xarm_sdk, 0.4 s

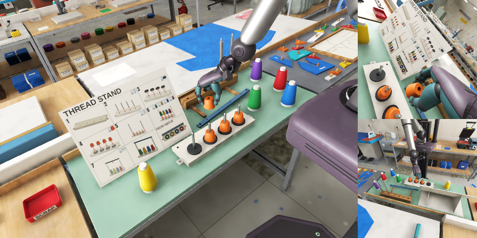R 498 148 164, 0 0 -100, 75 67 0, 32, tips 15 20 124, 24 67 126, 6 68 125, -10 43 56, -22 41 51. Base. Camera -110 528 690, 71 -29 -64, -46 -88 -11
arm.set_servo_cartesian([497.8, 147.8, 163.8, -180.0, 0.1, 131.8])
arm.set_gripper_position(287)
arm.move_thumb(15.2, 20.3, 124.4)
arm.move_index(24.2, 67.1, 125.7)
arm.move_middle(6.4, 68.5, 125.2)
arm.move_ring(-10.0, 43.3, 55.6)
arm.move_little(-21.7, 41.4, 50.9)
base.move(0.0, 0.0, 0.0)

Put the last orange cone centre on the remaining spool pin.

arm.set_servo_cartesian([449.1, 241.9, 184.1, -179.9, 0.1, 131.0])
arm.set_gripper_position(157)
arm.move_thumb(16.2, 32.0, 122.4)
arm.move_index(22.9, 59.6, 123.8)
arm.move_middle(6.3, 63.9, 123.9)
arm.move_ring(-10.2, 43.6, 55.4)
arm.move_little(-21.0, 40.6, 51.8)
base.move(0.0, 0.1, 0.0)
